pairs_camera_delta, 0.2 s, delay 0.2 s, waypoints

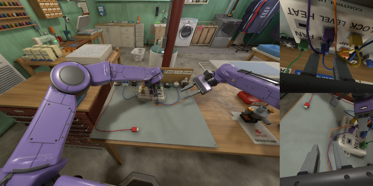R 260 1 544, -78 47 40, -32 -86 40, 33. L 82 -53 677, 5 19 98, -100 -2 6, 33. Base. Camera 524, 0 -73 -69

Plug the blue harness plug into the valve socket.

R: position x=-1 y=+0 z=-1 rotation rx=+0.1 ry=+0.2 rz=-0.1 | L: position x=-50 y=+62 z=-79 rotation rx=-18.1 ry=-1.4 rz=-23.1 grip=+1 | base forward=+0 left=+0 turn_left=+0.0
